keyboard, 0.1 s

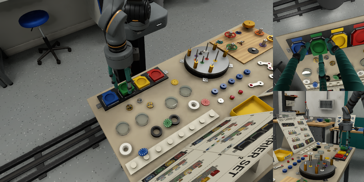R -95 569 506, 0 100 0, 49 0 87, 63. Base. Camera 616, -6 77 64, 100 8 0

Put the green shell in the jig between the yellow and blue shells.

> x3
